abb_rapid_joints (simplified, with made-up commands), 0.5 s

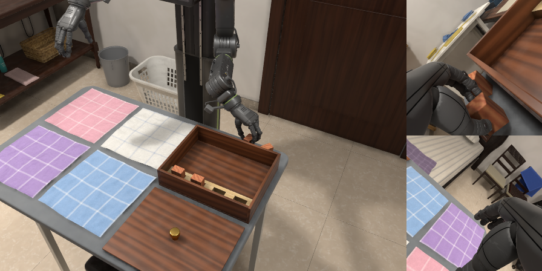R joints 113 26 -114 109 67 -67 90, 532 -44 333, 0 0 -100, 100 0 0, 81, tips 13 -10 103, 18 89 104, 3 90 105, -11 90 102, -24 88 86. L joints -9 -1 23 106 -43 -70 63, 358 462 47, 5 26 -97, -18 -95 -26, 33, tips 12 -17 105, 20 -62 105, 6 -62 105, -9 -34 55, -18 -33 50. Torso joints 872. Base. Camera 1212 767 848, -65 -37 -66, -49 87 0
T_ROB_R: MoveAbsJ [113.3,26.1,-113.7,109.3,66.9,-67.2,90.5], v10, fine, tool0;
T_ROB_R: g_MoveTo 80.6;
T_ROB_R: Set_thumb [12.5,-10.4,103.3];
T_ROB_R: Set_index [17.7,89.0,104.3];
T_ROB_R: Set_middle [3.3,89.6,105.3];
T_ROB_R: Set_ring [-10.5,89.9,102.2];
T_ROB_R: Set_little [-23.7,87.8,85.8];
T_ROB_L: MoveAbsJ [-9.0,-1.1,22.5,106.3,-42.6,-70.0,62.8], v10, fine, tool0;
T_ROB_L: g_MoveTo 32.9;
T_ROB_L: Set_thumb [12.3,-16.6,104.6];
T_ROB_L: Set_index [20.4,-62.4,105.3];
T_ROB_L: Set_middle [5.7,-61.9,104.9];
T_ROB_L: Set_ring [-8.7,-33.8,55.2];
T_ROB_L: Set_little [-18.2,-32.9,50.1];
Set_torso [871.5];
Set_base [0.0,0.0,0.0];

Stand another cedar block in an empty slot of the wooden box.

T_ROB_L: MoveAbsJ [-9.1,-1.2,22.5,106.0,-42.7,-69.7,63.0], v10, fine, tool0;
T_ROB_L: g_MoveTo 22.1;
T_ROB_L: Set_thumb [12.3,-22.6,104.6];
T_ROB_L: Set_index [20.4,-56.9,105.3];
T_ROB_L: Set_middle [5.7,-57.9,104.9];
T_ROB_L: Set_ring [-8.8,-34.2,54.8];
T_ROB_L: Set_little [-17.7,-32.9,49.6];
Set_base [0.1,0.0,0.0];
